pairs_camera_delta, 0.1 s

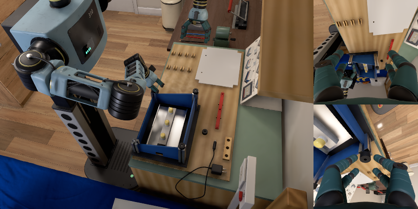R -7 -89 1156, 36 32 87, -69 -53 49, 34, tips 19 -25 131, 19 25 131, -19 25 131, -19 -25 131. L 181 -318 1145, -6 83 55, 91 27 -30, 100, tips 19 58 131, 19 -58 131, -19 -58 131, -19 58 131. Base. Camera 1793, -9 -60 -79

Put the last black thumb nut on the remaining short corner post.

R: position x=+4 y=-17 z=-33 grip=-2 thumb thumb_x=+0 thumb_y=+1 thumb_z=+0 index index_x=+0 index_y=-1 index_z=+0 middle middle_x=+0 middle_y=+0 middle_z=+0 ring ring_x=+0 ring_y=+1 ring_z=+0 | L: position x=+0 y=+0 z=+0 grip=+1 thumb thumb_x=+0 thumb_y=+0 thumb_z=+0 index index_x=+0 index_y=-1 index_z=+0 middle middle_x=+0 middle_y=+0 middle_z=+0 ring ring_x=+0 ring_y=+0 ring_z=+0 | base forward=+0 left=+0 turn_left=+0.0
